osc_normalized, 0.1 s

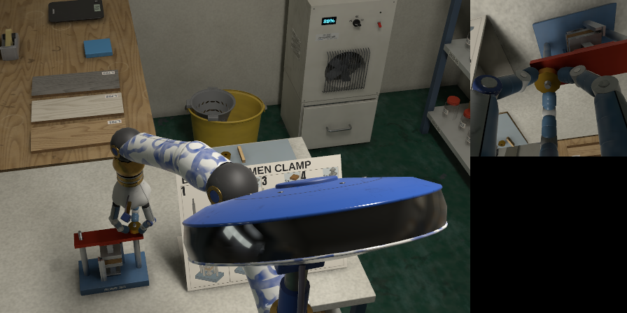R 610 47 175, 2 1 -100, 92 40 2, 25, tips 0 -22 147, 18 10 147, -16 10 146. Base. Camera -457 548 1362, 61 -46 -64, -59 -81 2

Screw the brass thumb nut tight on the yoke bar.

[0.002, -0.002, 0.000, 0.004, -0.001, -0.355, 0.85, 0.000, 0.000, 0.000, 0.000, 0.000, 0.000, 0.000, 0.000, 0.000, 0.000, 0.000, 0.000]
